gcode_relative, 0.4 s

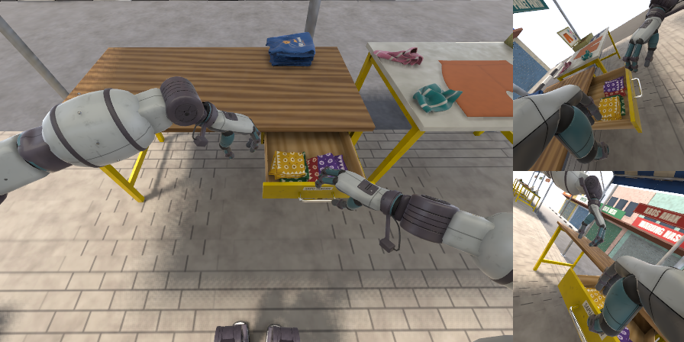R 498 -231 839, 34 24 -91, 68 60 42, 54, tips 21 21 153, 30 96 154, 6 95 154. L 620 50 903, 2 -3 -100, -46 89 -4, 50, tips 21 -23 153, 30 -93 154, 6 -93 155. Base. Head 0 56. Camera 197 0 1409, 56 0 -83, 0 -100 0

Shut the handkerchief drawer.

T1 G91 G1 X-4.1 Y-3.7 Z-8.0 A5.3 B-5.1 C-8.4 S54.7
T2 G91 G1 X2.4 Y29.0 Z6.2 A0.7 B0.1 C4.9 S50.4
